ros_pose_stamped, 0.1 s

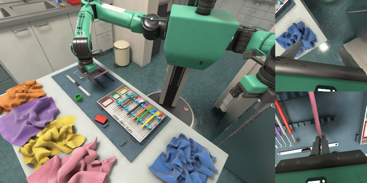R 369 -528 63, 0 0 -100, 51 86 0, 5. L 540 127 251, 0 1 -100, -25 97 1, 110. Base. Camera 883 -165 598, -67 -12 -73, -22 97 5
right_pose: {position: {x: 0.3690, y: -0.5278, z: 0.0625}, orientation: {x: -0.263, y: -0.965, z: -0.001, w: 0.001}}
right_gripper: {position: 0.0045}
left_pose: {position: {x: 0.5403, y: 0.1272, z: 0.2510}, orientation: {x: 0.126, y: -0.992, z: -0.003, w: 0.002}}
left_gripper: {position: 0.1100}
base: {forward: 0.0000, left: 0.0000, turn_left: 0.000}

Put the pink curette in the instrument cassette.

right_pose: {position: {x: 0.3987, y: -0.4847, z: 0.0633}, orientation: {x: -0.263, y: -0.965, z: -0.002, w: 0.000}}
right_gripper: {position: 0.0055}
left_pose: {position: {x: 0.5402, y: 0.1272, z: 0.2510}, orientation: {x: 0.126, y: -0.992, z: -0.003, w: 0.002}}
